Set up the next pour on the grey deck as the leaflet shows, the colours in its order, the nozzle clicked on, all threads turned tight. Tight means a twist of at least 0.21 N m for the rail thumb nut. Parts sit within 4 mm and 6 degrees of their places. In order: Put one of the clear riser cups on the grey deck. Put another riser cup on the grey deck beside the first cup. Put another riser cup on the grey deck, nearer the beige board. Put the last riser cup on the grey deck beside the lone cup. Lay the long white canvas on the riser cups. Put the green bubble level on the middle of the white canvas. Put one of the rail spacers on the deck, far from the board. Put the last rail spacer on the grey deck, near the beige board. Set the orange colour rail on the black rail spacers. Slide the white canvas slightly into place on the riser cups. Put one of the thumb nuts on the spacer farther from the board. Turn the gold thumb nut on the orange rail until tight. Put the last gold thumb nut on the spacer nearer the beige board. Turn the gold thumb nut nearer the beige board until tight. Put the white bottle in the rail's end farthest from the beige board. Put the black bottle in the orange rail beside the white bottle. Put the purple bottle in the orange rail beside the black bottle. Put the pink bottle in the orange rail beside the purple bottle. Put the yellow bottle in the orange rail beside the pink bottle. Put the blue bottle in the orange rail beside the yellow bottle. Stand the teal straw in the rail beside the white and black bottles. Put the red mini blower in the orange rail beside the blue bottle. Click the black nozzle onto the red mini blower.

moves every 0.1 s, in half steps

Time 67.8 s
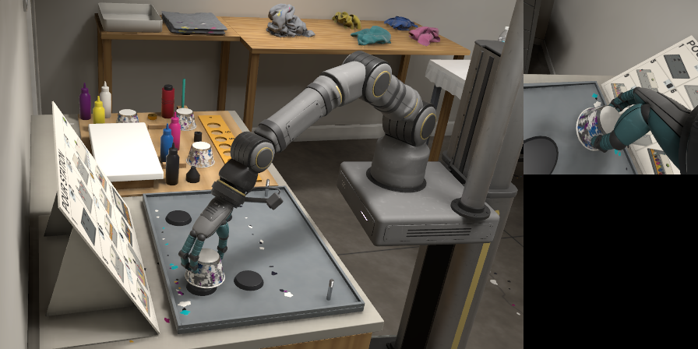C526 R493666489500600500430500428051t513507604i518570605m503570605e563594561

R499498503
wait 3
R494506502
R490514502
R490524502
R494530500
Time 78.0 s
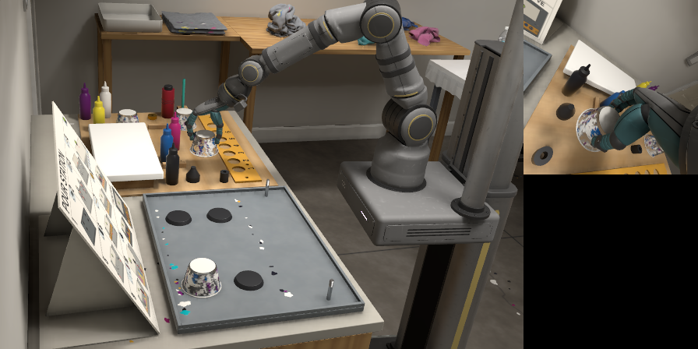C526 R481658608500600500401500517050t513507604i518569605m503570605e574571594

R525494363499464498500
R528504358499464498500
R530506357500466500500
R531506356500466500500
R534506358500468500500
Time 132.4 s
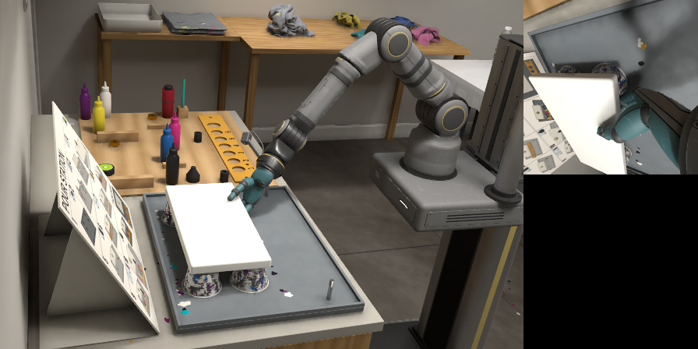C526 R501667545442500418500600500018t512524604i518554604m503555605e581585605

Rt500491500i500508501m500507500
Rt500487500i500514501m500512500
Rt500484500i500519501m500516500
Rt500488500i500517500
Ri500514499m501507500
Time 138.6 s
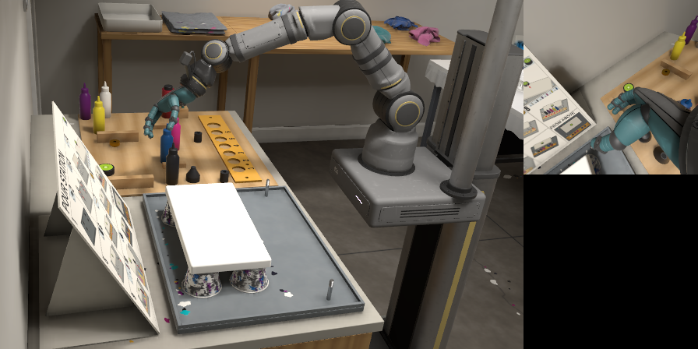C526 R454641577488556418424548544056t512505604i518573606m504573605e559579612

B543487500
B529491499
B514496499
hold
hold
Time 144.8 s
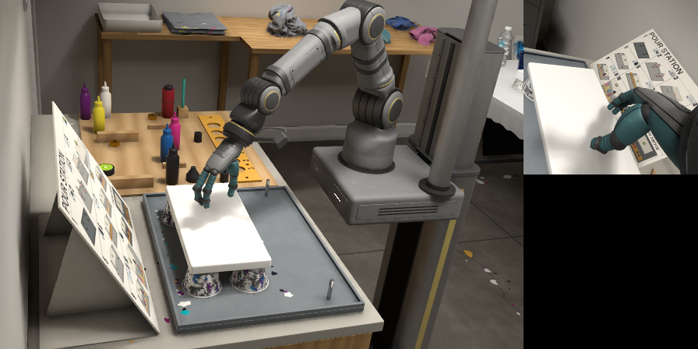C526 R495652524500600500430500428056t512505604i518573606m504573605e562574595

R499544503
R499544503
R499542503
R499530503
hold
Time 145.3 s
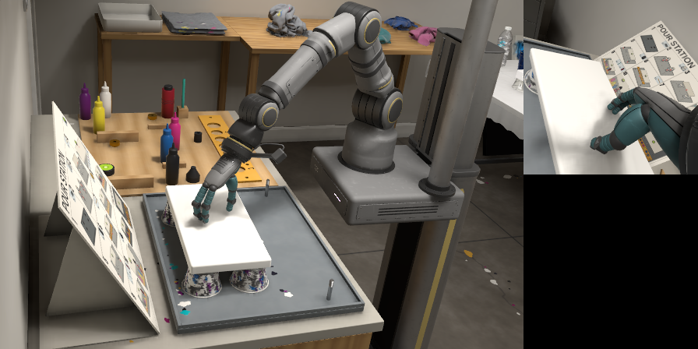C526 R495661524500600500430500428056t512505604i518573606m504573605e560576593

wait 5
Ri500500499
hold
hold
Rm499500500
hold
hold
R499500503i500500501
R499502503m500499501
hold
hold
hold
hold
R497504499m501500500
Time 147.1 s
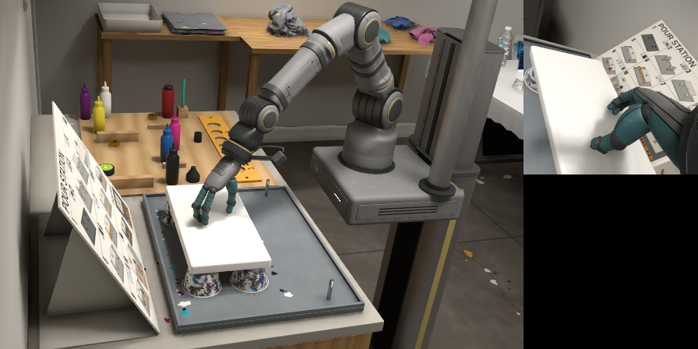C526 R495661524500600500430500428055t512505604i518573606m503573606e560576593

R498504494
R496502491
R497502486
R497502488m500502500
hold
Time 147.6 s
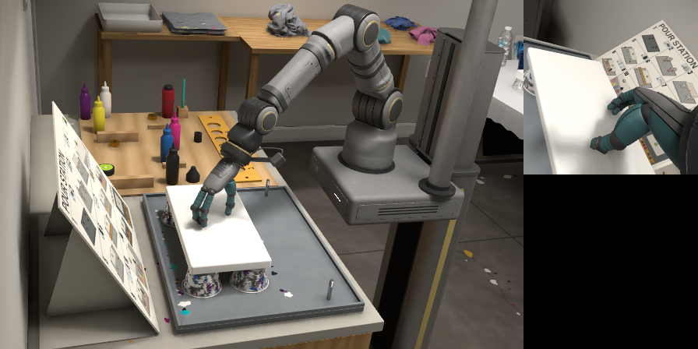C526 R494662522500600500430500428055t512505604i517573606m504572605e559577592

hold
hold
R498480501m500502500
R498462501i501501499
R497444499m500501500
R500442500m500499500
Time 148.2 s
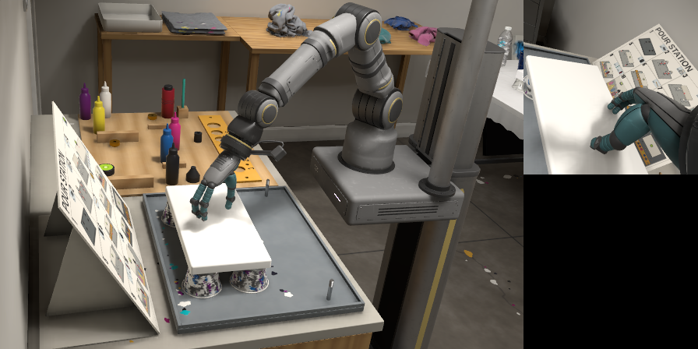C526 R494656521500600500430500428056t512505604i518573605m504574605e560577593

R500456500
hold
R499488503i499500501
hold
hold
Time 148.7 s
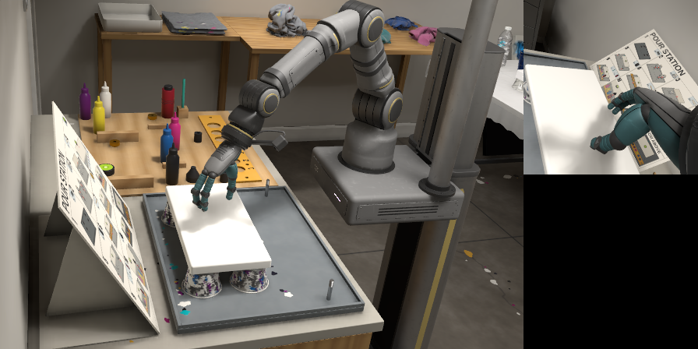C526 R494652521500600500430500428056t512505604i517574606m504573605e562575594

Ri500499500
R499502503
R501512508
R502526516
R502534516
R501538513
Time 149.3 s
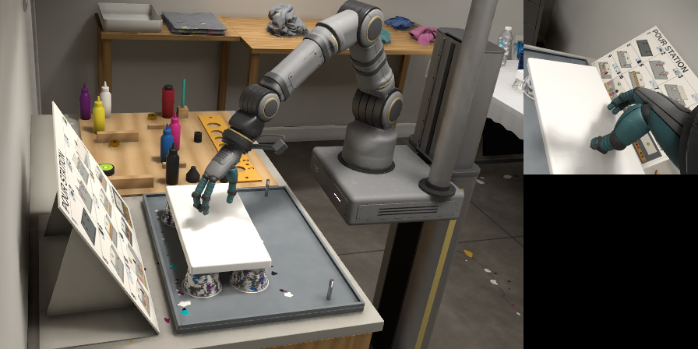C526 R495656523500600500430500428056t512505604i518573605m504573605e561575594

R500540506
R500538504
R501528504
R499516503
hold
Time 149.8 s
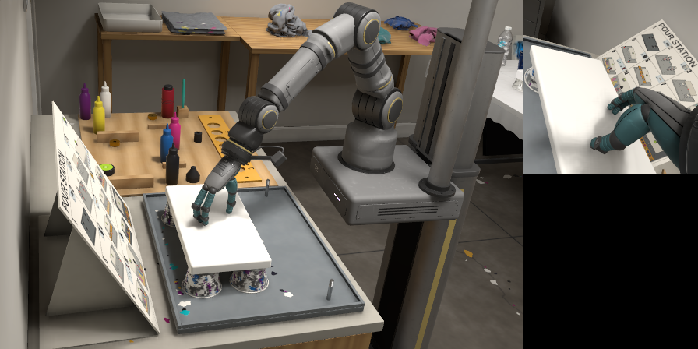C526 R495661524500600500430500428055t512505604i518573605m504573605e560577593

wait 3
Ri500501500
R501502502
hold
Rm500500501
hold
R497502499
R498502494
R496502491
R496502489m499501500
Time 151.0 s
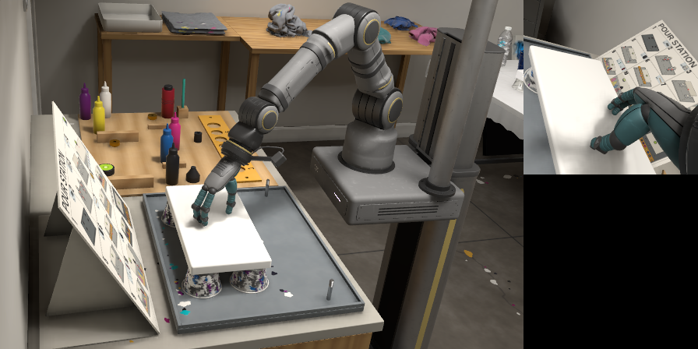C526 R495662523500600500430500428055t512505604i518573605m503572605e560577592

R496502489
Rm500503500
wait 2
Rm500503501
R498502501
Rm500503501
hold
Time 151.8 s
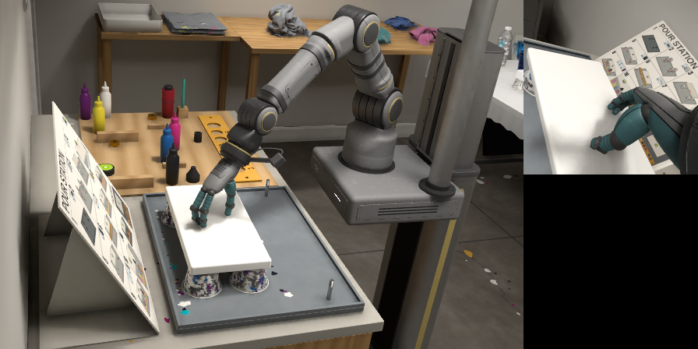C526 R494662522500600500430500428055t512505604i518573605m503573605e559578591

hold
R498480501m501503500
R498462501
R498444501
R501442502m500499500
R501456502
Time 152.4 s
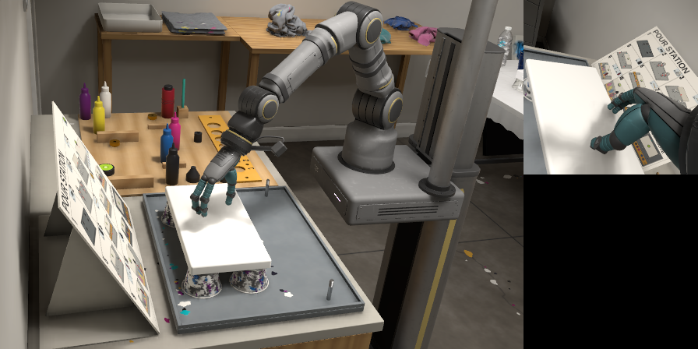C526 R494654521500600500430500428057t512505604i518573605m504575605e561576593

Rm499498500
R499488503
Rm500499500
hold
hold
R501512508
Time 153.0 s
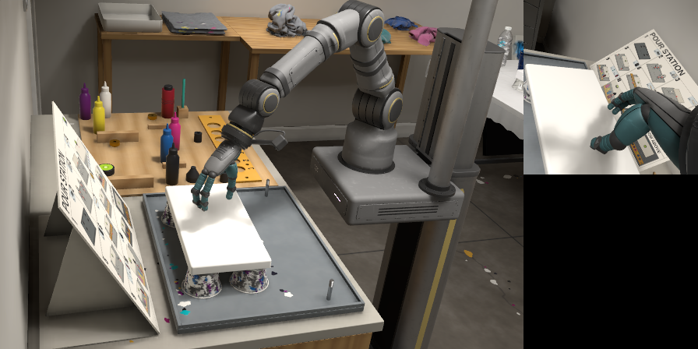C526 R494652522500600500430500428056t512505604i518573605m504573605e562575594

R503526514
R502536516
R501540513
R501540508
R500538504
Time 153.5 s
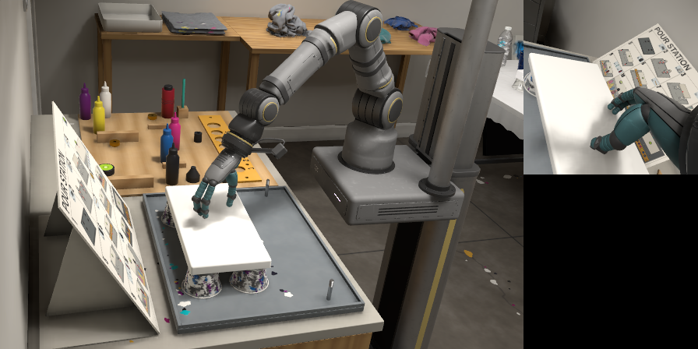C526 R495658523500600500430500428056t512505604i518573605m504573605e560576594

R499528503
hold
hold
R501502502
hold
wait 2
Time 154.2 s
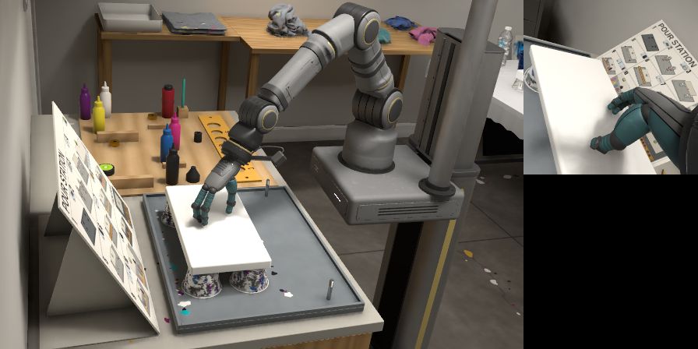C526 R495661524500600500430500428056t512505604i518573605m504573605e560577593

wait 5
R500504500m499500500
R499502498
R498502494
R496502491
R496502489
Rm501501501
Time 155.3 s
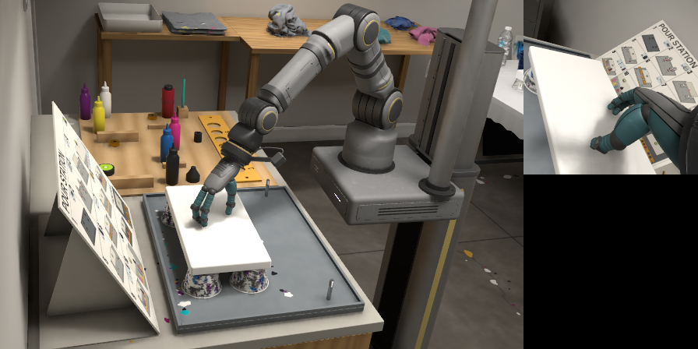C526 R494662522500600500430500428055t512505604i518573605m503572605e559577592

Ri500499500
hold
hold
R498480501m501502500
R498462501m501503500
R498444501
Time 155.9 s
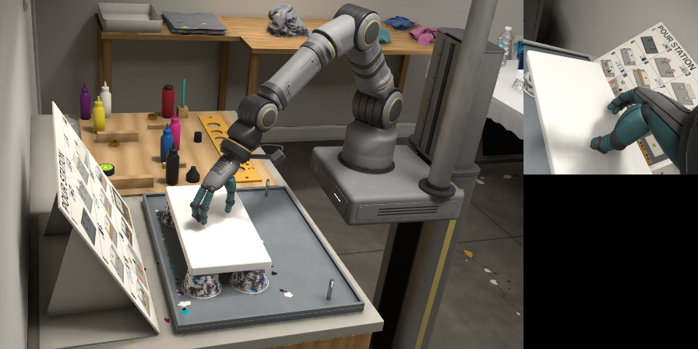C526 R494659522500600500430500428056t512505604i518573605m504574605e560577592

R499440503m499500500
R501456502m499499500
R499474503
hold
R498496501
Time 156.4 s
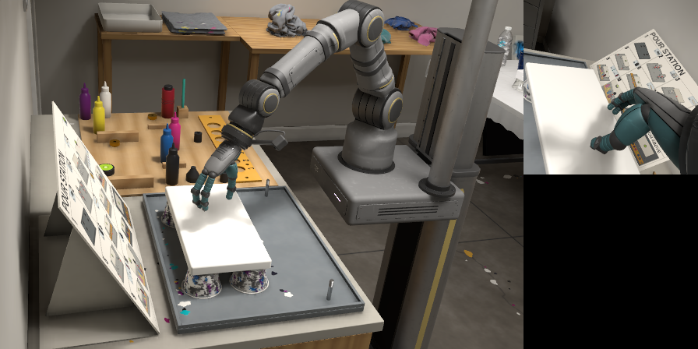C526 R494652522500600500430500428056t512505604i518573605m503573605e561575594

hold
hold
R472502528500506500500
R446506558500514500500
R418510586500522500500
R406514599500524500500
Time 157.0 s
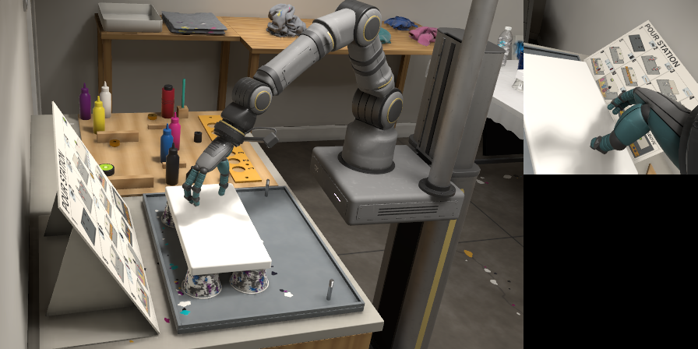C526 R488653528500600500427500432056t512505604i518573605m503573605e560575596

R401516604500526500500
R399516604500526500500
R398516607500526500500
R398516607500526500500
R398516607500526500500
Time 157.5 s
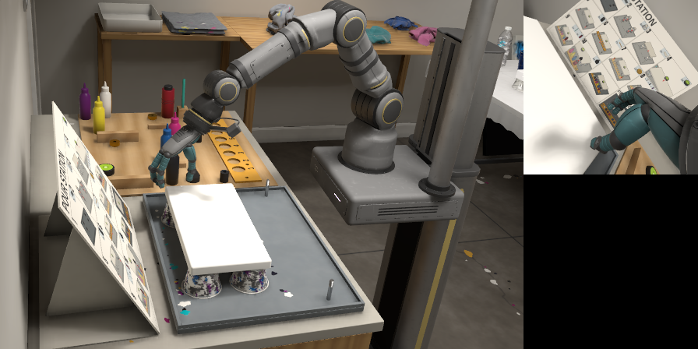C526 R469656548500600500416500446056t512505604i518573605m503573605e552578600

R398516607500528500500
R398516607500528500500
R398516607500526500500
R400516606500526500500
R400516606501526502500i500501500
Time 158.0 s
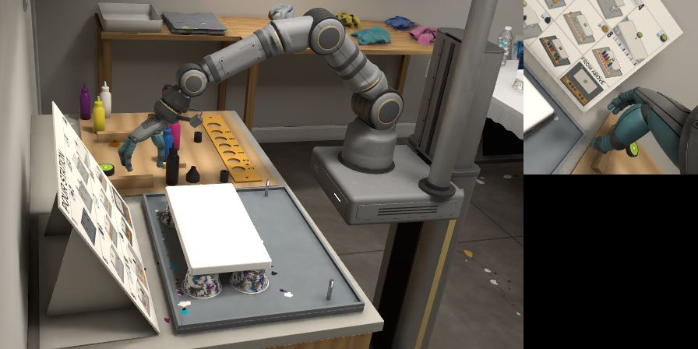C526 R449659568501600500408501462055t512505604i518573605m503573605e542585603

R400516606501526502500
R399516604501526502500
R399518604499526503500
R402522601498526501500
R423534582498522501500
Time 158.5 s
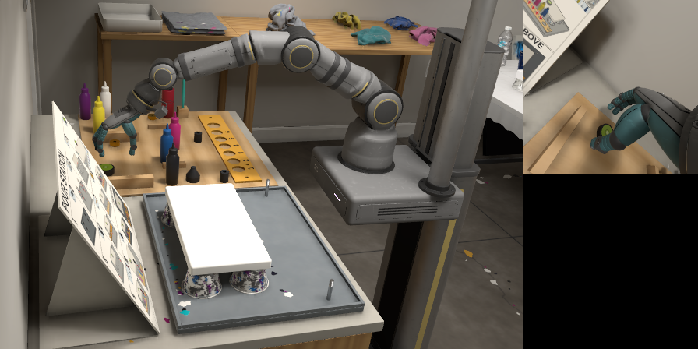C526 R429663588501600500402501479056t512505604i518573605m503573605e530598608

R446544558500516500500
R470538533501508502500
hold
hold
hold
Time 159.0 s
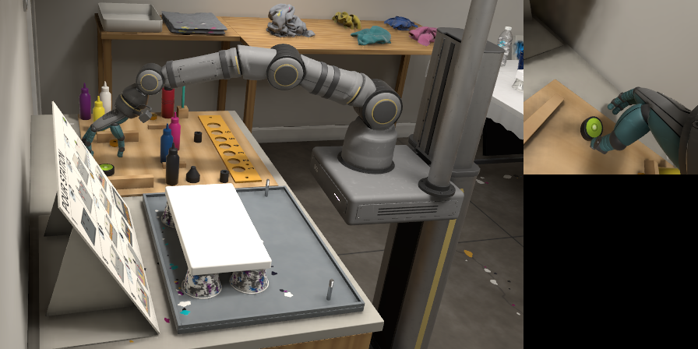C526 R422669596500600500401500485056t512505604i518573605m503573605e525609610

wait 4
R500498500
hold
hold
hold
R501520502
R503540501
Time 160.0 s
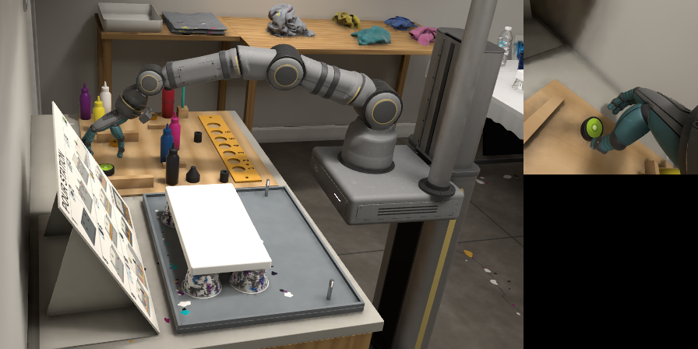C526 R422670596500600500401500485056t512505604i518573605m503573605e525609610

R503556501
R501556502500502500500
R501542502
hold
hold
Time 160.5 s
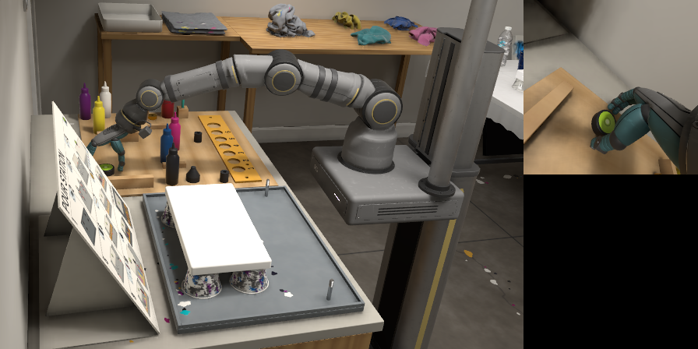C526 R423678596500600500401500486056t512505604i518573605m503573605e524612610

hold
hold
Rt500503500i500498500m500497500
Rt500506500i500496500m500495500
Ri500495500m500495500
Rt500505500i500495500m500495500
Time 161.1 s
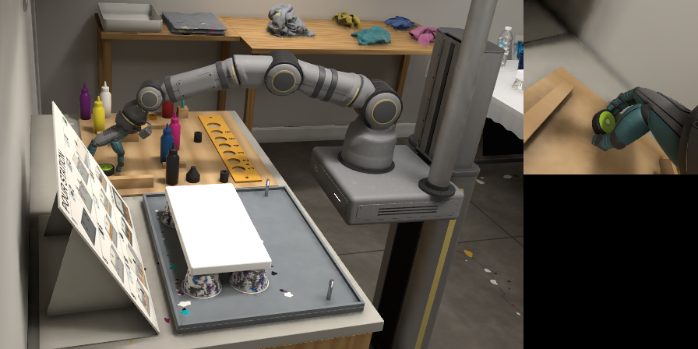C526 R423678596500600500401500486046t512510604i518569605m503569605e524612610

Rt500504500i500495500m500495500
Rt500504500i500495500m500495500
Rt500504500i500495500m500495500
Rt500504500i500495500m500495500
Rt500501500i500499500m500499500
Rt501506499i500497499m500499499
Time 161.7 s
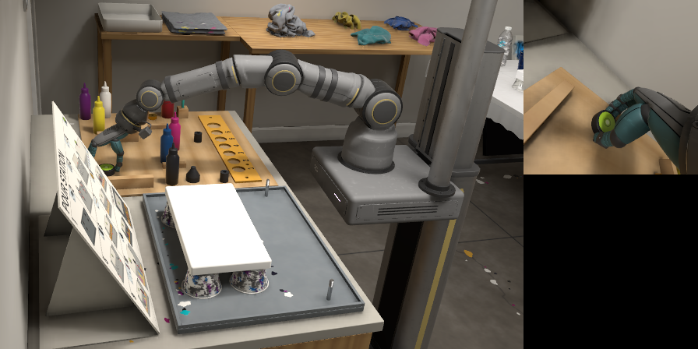C526 R423678596500600500401500486038t512513605i518563606m503563606e524612610

Rt501512498i500494499m500498499
Rt501514498i500492499m500496499
R501494502
R501468502t501514498i500490498m501494499
R502436499
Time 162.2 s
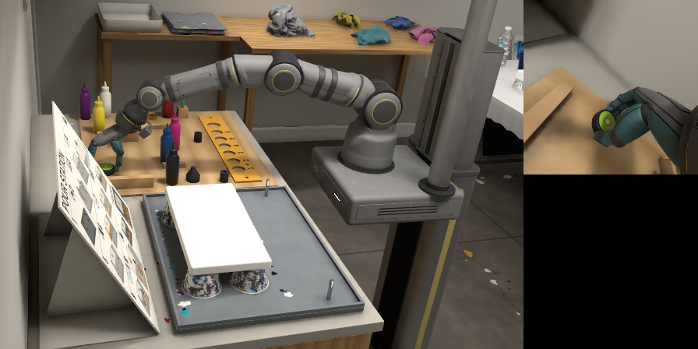C526 R423678596500600500401500486035t513515604i518563606m503563605e524612610

R509400490500496500500
R523382476500494500500
R547392451500488500500
R571416429500482500500
R591448408500476500500
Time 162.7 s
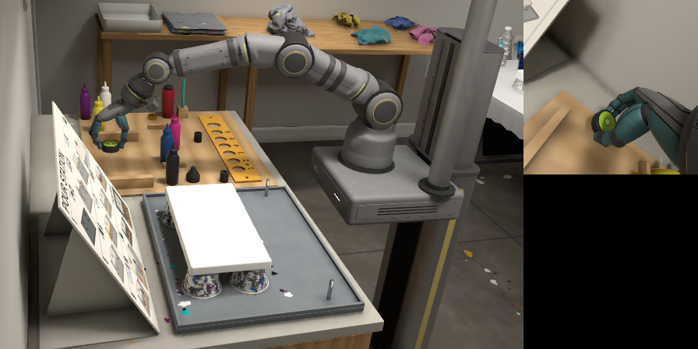C526 R428659590500600500402500481035t513515605i518562605m504562605e530598608

R600472398500474500500
R606488394500472500500
R607494391499472498500
R607496391499472498500
R607496391499472498500
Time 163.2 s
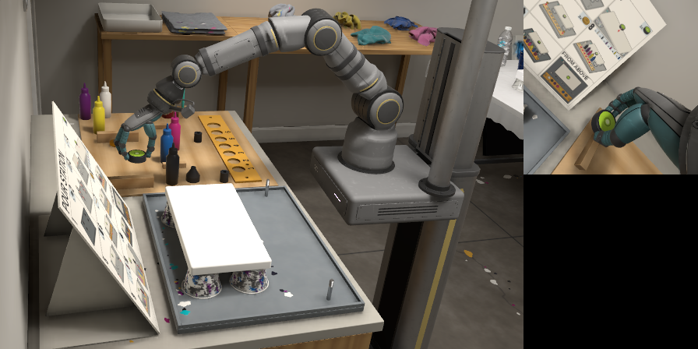C526 R448655569499600500407499464035t513515605i518562605m504562605e542584604

R607496391499472498500
R606496392502472499500
R606496392500472500500
R606496392500472500500
R606496392499472498500
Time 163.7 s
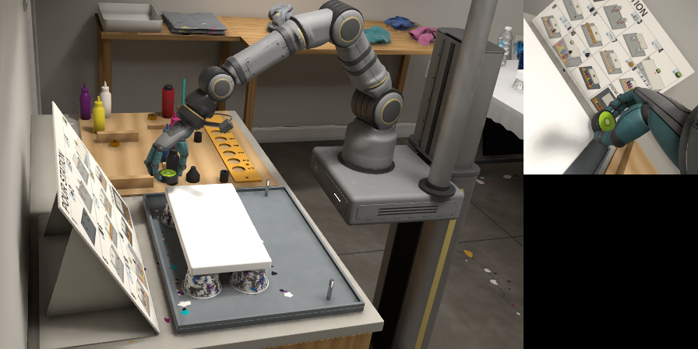C526 R469655548499600500415499447035t513515605i518562605m504562605e552577600

R606496392499472498500
R606496392499470498500
R604498394500472500500
R589508409500476500500
R571518429500482500500
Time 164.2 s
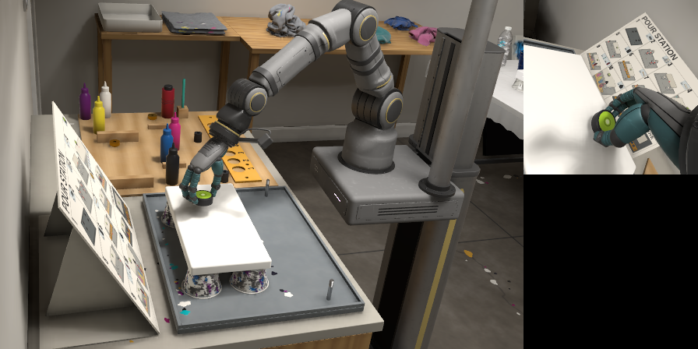C526 R489654527499600500427500432035t513515605i518562605m504562605e559576596

R545520456499488498500
hold
hold
hold
hold
R498498501
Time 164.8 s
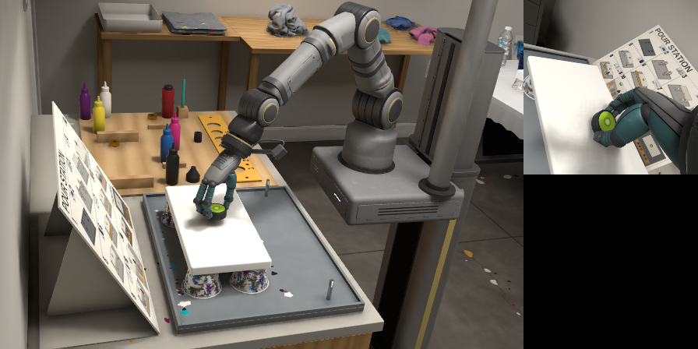C526 R495657522500600500430500428035t513515605i518562605m504562605e560576593

hold
R498502501501500502500
R497508503
R497514503
R497516503501500502500
R497514503
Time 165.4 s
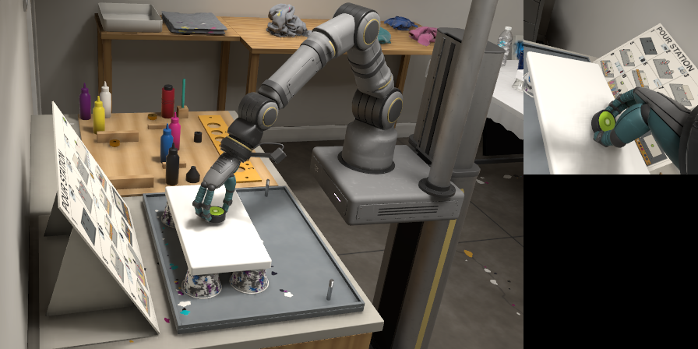C526 R494659522499600500430500428035t513515605i518562605m504562605e559577593

R499512503
R499510503
hold
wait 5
R497500503
hold
